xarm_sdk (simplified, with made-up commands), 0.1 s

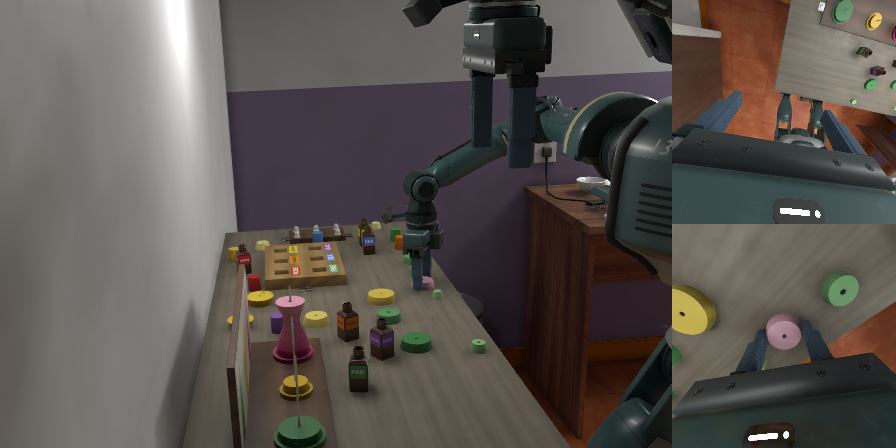R 322 -512 16, -1 0 -100, -50 -86 1, 49. L 395 223 435, 0 0 -100, 0 -100 0, 110. Base. Camera 612 898 554, -7 -96 -27, -100 9 -4
right.set_servo_cartesian([321.5, -512.3, 16.0, 179.7, 0.7, -30.2])
right.set_gripper_position(376)
left.set_servo_cartesian([394.5, 222.5, 434.6, -180.0, 0.0, 0.0])
left.set_gripper_position(850)
base.move(0.0, 0.0, 0.0)

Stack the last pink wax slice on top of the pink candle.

right.set_servo_cartesian([322.2, -511.5, 24.0, 179.6, 0.7, -30.2])
right.set_gripper_position(361)
left.set_servo_cartesian([394.3, 222.3, 434.6, -180.0, 0.0, 0.0])
base.move(-0.1, -0.1, 0.0)
